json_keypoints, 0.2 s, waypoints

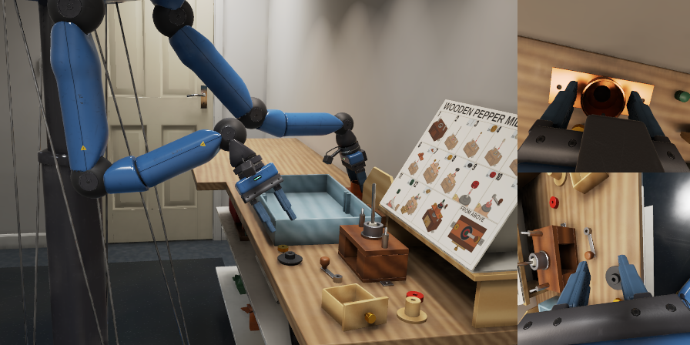R 508 -106 117, 58 -5 -81, -71 -53 -47, 42. L 573 610 34, 29 18 -94, 52 -85 0, 76. Base. Camera 837 -1233 505, -31 92 -23, 94 33 2
{"right": {"points": [438.8, -99.6, 214.2, 530.4, -89.5, 131.3, 486.3, -122.3, 101.9]}, "left": {"points": [537.4, 589.0, 147.1, 597.5, 569.4, 34.4, 547.9, 651.2, 34.4]}, "base": [0.0, 0.0, 0.000]}

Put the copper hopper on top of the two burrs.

{"right": {"points": [439.3, -99.3, 214.4, 530.8, -89.2, 131.4, 486.7, -122.0, 102.1]}, "left": {"points": [537.6, 589.0, 147.3, 587.3, 586.6, 34.6, 558.4, 634.2, 34.6]}, "base": [0.0, -0.1, 0.000]}
